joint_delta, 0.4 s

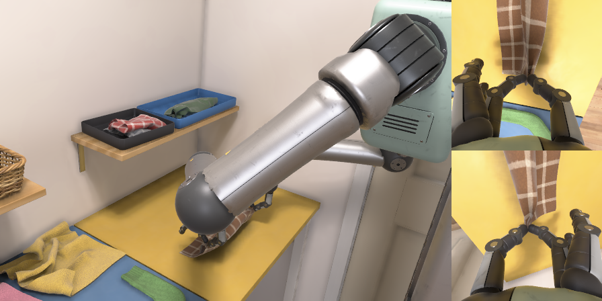R joints -4 13 -22 103 -32 -82 62, 437 -141 874, 22 -4 -98, 97 -11 22, 0, tips 0 -7 145, 23 78 145, 0 9 146, -23 77 145. L joints 38 37 -73 98 -53 -42 122, 452 108 873, 21 -18 -96, -98 1 -21, 0, tips 0 10 144, 23 -78 145, 0 -8 146, -23 -78 145. Torso joints 941. Base. Camera -24 854 1549, 47 -79 -41, -84 -54 8

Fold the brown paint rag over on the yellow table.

R501549433477538555538500t500521488i500500500m500468481r500501500 L468504477487575495448500t500480490i500500500m500530482r500500500 B500500500
